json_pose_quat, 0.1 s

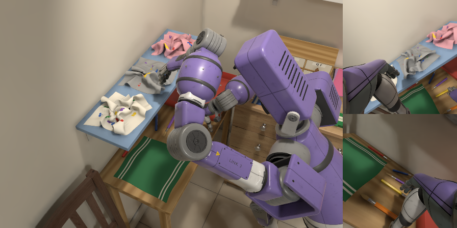R 468 -134 79, 1 1 -100, 100 -4 1, 96, tips 15 -9 124, 21 104 125, 4 104 125, -12 104 122. L 485 9 449, 0 0 -100, -100 0 0, 96, tips 15 12 123, 21 -106 124, 4 -106 125, -13 -107 122. Base. Camera 117 732 1168, 34 -59 -73, -89 -46 -4
{"right": {"position": [0.468, -0.134, 0.079], "rotation": [0.000, 0.720, 0.694, 0.004], "gripper": 0.096, "thumb": [0.015, -0.009, 0.124], "index": [0.021, 0.104, 0.125], "middle": [0.004, 0.104, 0.125], "ring": [-0.012, 0.104, 0.122]}, "left": {"position": [0.485, 0.009, 0.449], "rotation": [0.000, 0.708, -0.707, 0.000], "gripper": 0.096, "thumb": [0.015, 0.012, 0.123], "index": [0.021, -0.106, 0.124], "middle": [0.004, -0.106, 0.125], "ring": [-0.013, -0.107, 0.122]}, "base": [0.000, 0.000, 0.000]}

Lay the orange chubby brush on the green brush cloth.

{"right": {"position": [0.468, -0.132, 0.072], "gripper": 0.077, "thumb": [0.015, 0.003, 0.124], "index": [0.021, 0.091, 0.125], "middle": [0.004, 0.091, 0.125], "ring": [-0.012, 0.092, 0.122]}}
